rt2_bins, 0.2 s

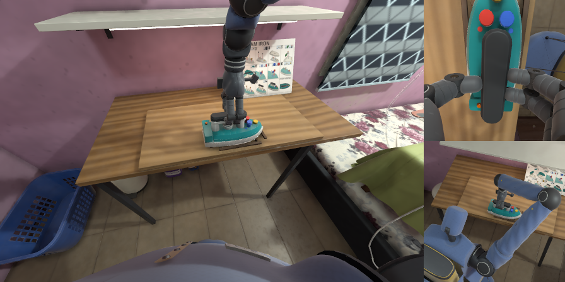R 570 -44 134, -2 1 -100, -98 -21 2, 30, tips 0 -27 158, 15 25 159, -15 25 160. Base. Head 3 48. Camera 133 0 479, 67 3 -74, 5 -100 0

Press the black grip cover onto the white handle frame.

0 128 127 121 128 128 128 230 128 129 127 128 127 128 128 127 127 128 128 128 128 128
